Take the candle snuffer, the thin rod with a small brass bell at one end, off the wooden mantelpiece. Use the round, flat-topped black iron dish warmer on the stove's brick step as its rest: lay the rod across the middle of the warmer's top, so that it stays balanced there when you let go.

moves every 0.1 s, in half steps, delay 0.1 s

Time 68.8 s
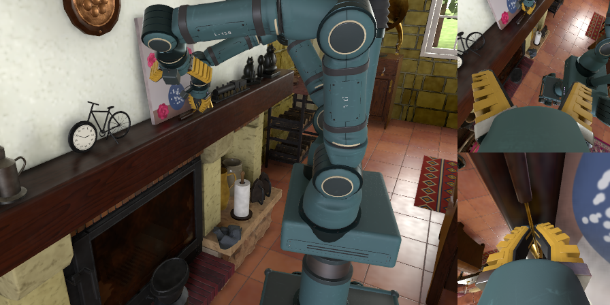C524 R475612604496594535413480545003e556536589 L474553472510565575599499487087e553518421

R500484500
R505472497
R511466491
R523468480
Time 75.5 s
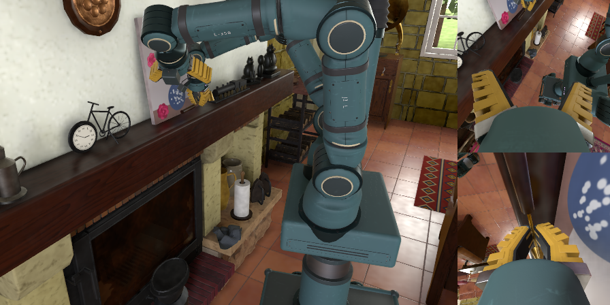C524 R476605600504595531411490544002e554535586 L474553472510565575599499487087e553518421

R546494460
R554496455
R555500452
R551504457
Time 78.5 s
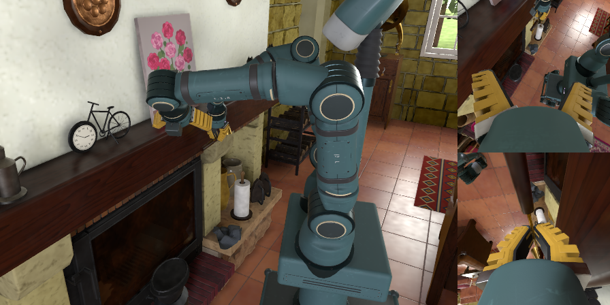C524 R494636585504595531411490544002e569555580 L474583472510565575599499487087e553548421

L500502500
hold
R499504498
R496514493
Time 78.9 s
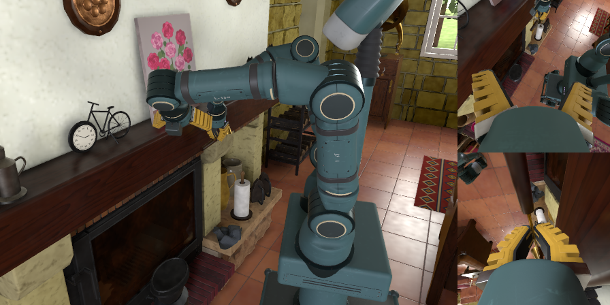C524 R494635585504595531411490544002e568555580 L474583472510565575599499487087e553548421

R491530487
R486552478
R480572470
R479586464
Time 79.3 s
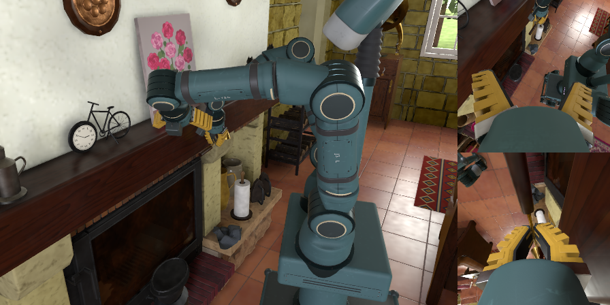C524 R492642582504595531411490544002e564557581 L475583472510565575599499487087e553548421

R476590461
R475590462e428546511
R476592461e427552510
R475594462e427554502
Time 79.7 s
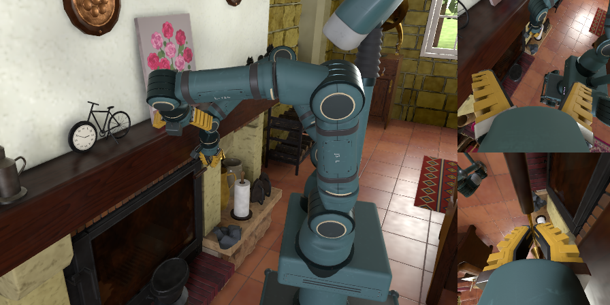C524 R487661574505595531411490544002e548566583 L475583472510565575599499487087e553548421

R475592462e429556494
R475590462e430558489
R476592461e432562485
R476592461e435566481
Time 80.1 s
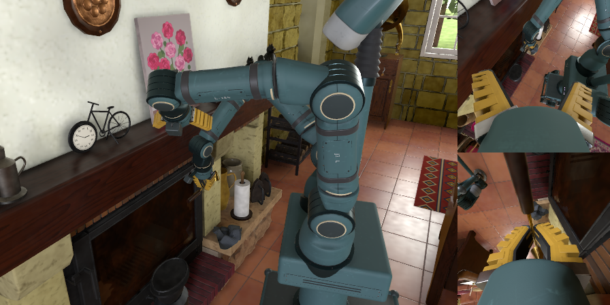C524 R481682565505595531411490544002e532579583 L474583472510565575599499487087e553548421

R476592461
R474590460e436552446
R473590463e437538415
R472586465e443540410
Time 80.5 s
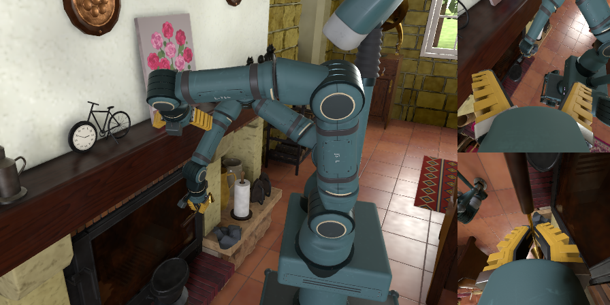C524 R476703557505595531411490544002e518593575 L474583472510565575599499487087e553548421

R472584468e451552427
R468584470
R467580472
R466576477
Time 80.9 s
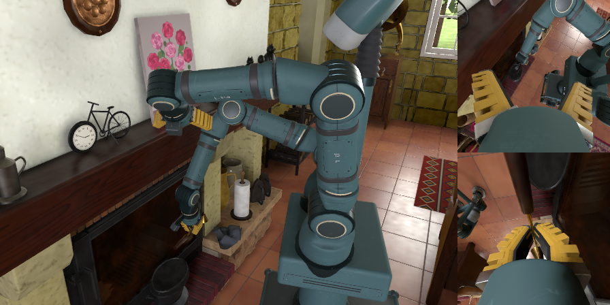C524 R469722550505595531411490544002e506605559 L475583472510565575599499487087e553548421

R463574481
R461574485
R459568489
R457560493e492582491
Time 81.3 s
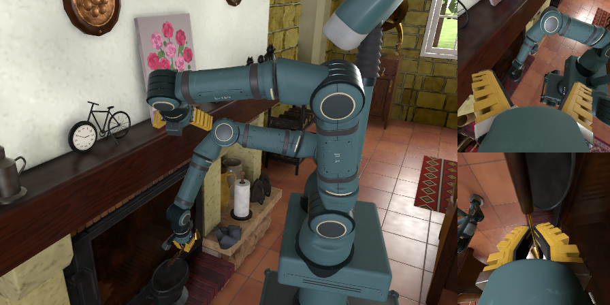C524 R461739545505595531411490544002e501623553 L474583472510565575599499487087e553548421

R455556496
R457550500
R462540501
R473524503
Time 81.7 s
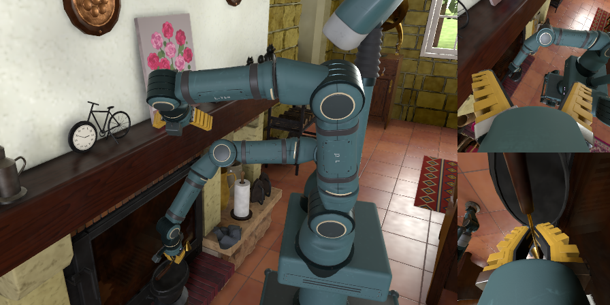C524 R451751544505595531411490544002e500641550 L474583472510565575599499487087e553548421

R485512503
R494506502
R497502499
hold
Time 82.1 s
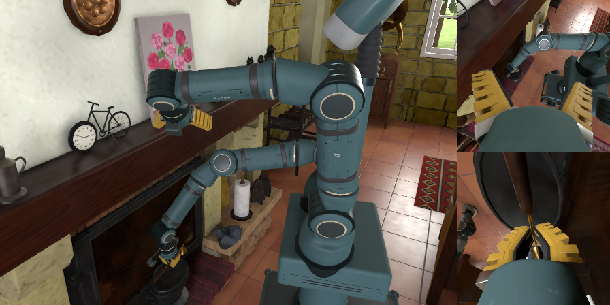C524 R448755545504595531411490544002e501647549 L474583472510565575599499487087e553548421

hold
hold
R500502500
R499506503
R499510503
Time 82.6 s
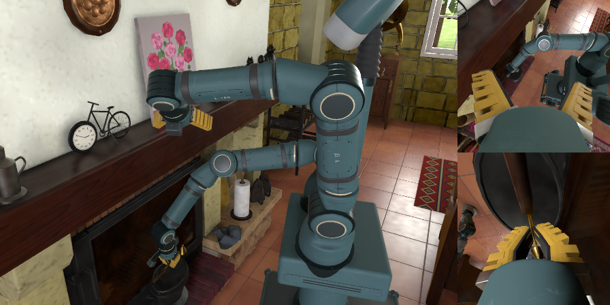C524 R447755545504595531411490544002e501648548 L474583472510565575599499487087e553548421

R498510501
R500512500
R500512500
R500512500
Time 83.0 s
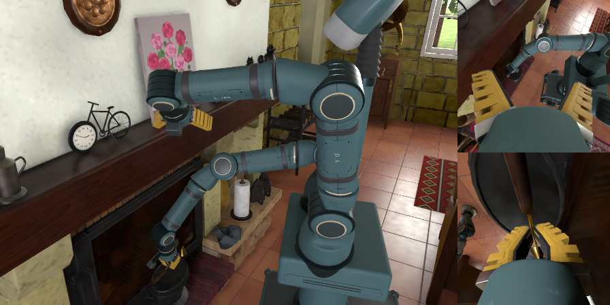C524 R447758545504595531411490544002e501650548 L474583472510565575599499487087e553548421

R500510500
R500510500
R499512498
R499512498
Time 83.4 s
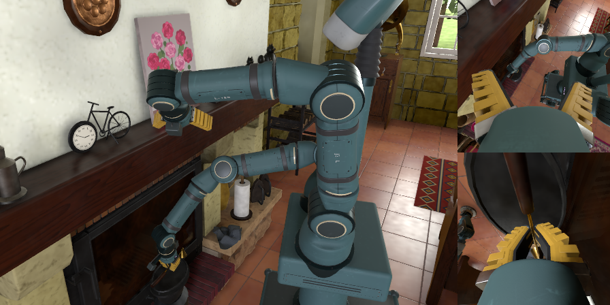C524 R447760545504595531411490544002e502653547 L474583472510565575599499487087e553548421

R500510500
R500510500
R500510500
R500508500
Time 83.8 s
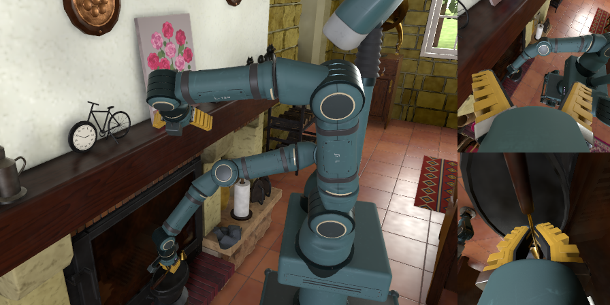C524 R447763545504595531411490544002e502656546 L474583472510565575599499487087e553548421

R500508500
R500508500
R500508500
R500508500
